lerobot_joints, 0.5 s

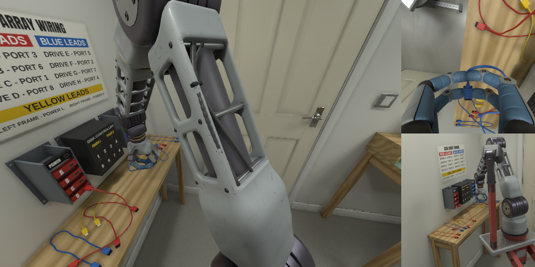R joints -2 24 113 -4 40 -45, 786 12 970, 6 -4 -100, 64 77 1, 0, tips 17 -6 129, 18 3 128, -18 13 129, -18 -15 130. Torso joints 419. Base. Camera 276 132 1414, 65 -56 -51, -65 -76 0
{"j1.pos": -2.5, "j2.pos": 24.1, "j3.pos": 113.1, "j4.pos": -3.5, "j5.pos": 39.6, "j6.pos": -45.3, "grip.pos": 0, "thumb_x.pos": 17.2, "thumb_y.pos": -6.0, "thumb_z.pos": 128.7, "index_x.pos": 18.4, "index_y.pos": 3.4, "index_z.pos": 128.4, "middle_x.pos": -18.4, "middle_y.pos": 13.4, "middle_z.pos": 129.4, "ring_x.pos": -18.4, "ring_y.pos": -14.6, "ring_z.pos": 130.0, "t1.pos": 418.9, "forward.pos": 0.0, "left.pos": 0.0, "turn_left.pos": 0.0}

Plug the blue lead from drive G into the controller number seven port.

{"j1.pos": -3.1, "j2.pos": 27.9, "j3.pos": 105.1, "j4.pos": 0.8, "j5.pos": 43.4, "j6.pos": -98.7, "grip.pos": 0, "thumb_x.pos": 18.9, "thumb_y.pos": 13.6, "thumb_z.pos": 112.6, "index_x.pos": 18.4, "index_y.pos": -24.6, "index_z.pos": 102.2, "middle_x.pos": -18.4, "middle_y.pos": -17.7, "middle_z.pos": 104.3, "ring_x.pos": -18.4, "ring_y.pos": 18.1, "ring_z.pos": 103.0, "t1.pos": 418.9, "forward.pos": -0.1, "left.pos": 0.0, "turn_left.pos": 0.0}
